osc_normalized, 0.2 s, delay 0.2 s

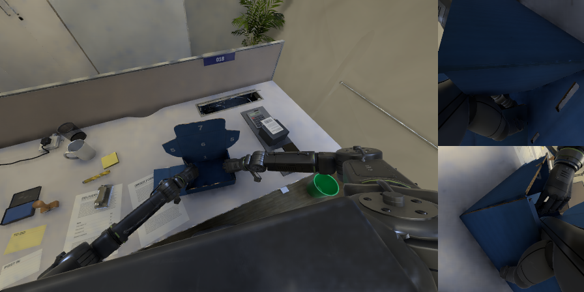R 423 -148 762, 44 -2 -90, 4 100 -1, 7, tips 9 29 104, 18 49 105, 3 49 104, -11 50 102, -23 51 92. L 457 51 764, 70 9 -71, -14 99 0, 1, tips 12 -29 105, 19 -45 106, 3 -42 104, -10 -39 101, -23 -40 91. Base. Camera 121 -16 1458, 54 -13 -83, -23 -97 0

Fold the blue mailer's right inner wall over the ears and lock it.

[-0.017, 0.021, 0.253, 0.020, 0.109, -0.133, 0.60, 0.003, -0.037, 0.001, 0.000, 0.035, 0.005, 0.000, 0.029, 0.003, 0.000, 0.025, 0.000, 0.000, 0.032, 0.000, -0.042, 0.005, 0.177, -0.012, 0.013, 0.001, 0.72, 0.003, 0.027, -0.005, 0.002, -0.035, -0.001, 0.000, -0.035, 0.003, 0.000, -0.044, 0.003, -0.003, -0.041, 0.000, 0.000, 0.000, 0.000]
